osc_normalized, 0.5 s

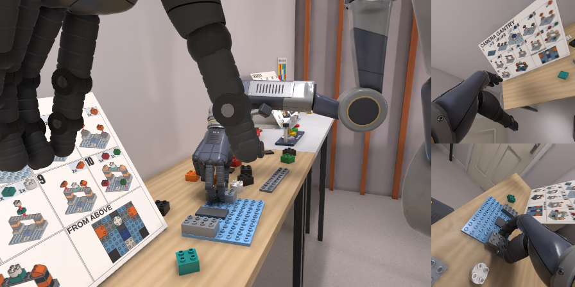R 394 -116 31, 1 0 -100, 13 99 0, 25, tips 16 25 124, 24 66 125, 6 66 125, -10 43 56, -22 42 51. L 349 310 259, 0 0 -100, -100 0 0, 96, tips 15 12 123, 21 -106 124, 4 -106 125, -13 -107 122, -28 -104 102. Base. Camera 276 452 296, 21 -94 -26, -98 -20 -5

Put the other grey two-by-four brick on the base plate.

[-0.007, -0.005, -0.091, 0.000, 0.000, 0.000, 0.78, -0.002, 0.008, 0.001, -0.002, 0.008, 0.001, 0.000, 0.000, 0.000, 0.000, 0.000, 0.000, 0.000, 0.000, 0.000, -0.004, 0.003, 0.001, 0.000, 0.000, 0.000, -1.00, 0.000, 0.000, 0.000, 0.000, 0.000, 0.000, 0.000, 0.000, 0.000, 0.000, 0.000, 0.000, 0.000, 0.000, 0.000, 0.000, 0.000, 0.000]
